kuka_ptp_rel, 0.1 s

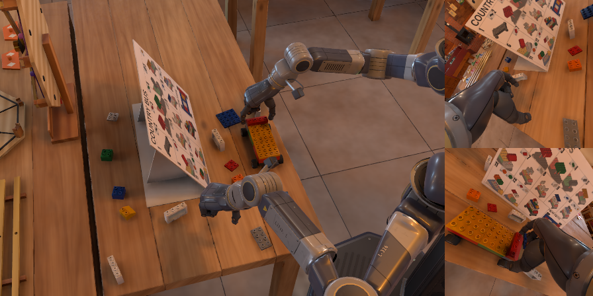R joints 40 57 -69 90 53 -70 4, 558 -121 67, -1 1 -100, 83 56 0, 49, tips 15 3 124, 15 89 125, 6 44 64, -10 42 57, -22 41 52. L joints 65 90 -95 103 68 -53 35, 523 258 112, 0 0 -100, -98 18 0, 48, tips 15 -3 124, 15 -90 125, 6 -43 74, -10 -40 66, -21 -39 59. Torso joints 484. Base. Camera 272 844 1129, 25 -59 -77, -92 -38 0

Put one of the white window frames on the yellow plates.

R: PTP_REL {A1 -0.29, A2 0.97, A3 0.83, A4 0.32, A5 0.69, A6 -1.07, A7 0.35}
R: GRIP(56.3)
R: SET_thumb({thumb_x 0.1, thumb_y 1.1, thumb_z 0.1})
R: SET_middle({middle_x 0.0, middle_y 1.6, middle_z 2.1})
R: SET_ring({ring_x 0.0, ring_y 1.7, ring_z -0.5})
R: SET_little({little_x 1.0, little_y -1.6, little_z 3.8})
L: GRIP(48.8)
